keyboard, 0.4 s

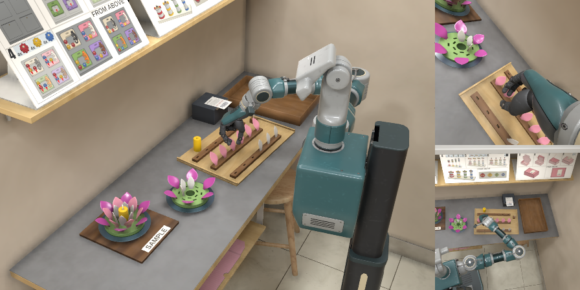R 56 1003 1518, 10 99 -3, -97 11 22, 16, tips 15 31 125, 23 62 125, 6 62 126, -10 40 66, -22 39 59. Base. Camera 1125, 0 56 83, 100 0 0

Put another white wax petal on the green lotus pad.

> d64 f1 w65 e13 l1 x1
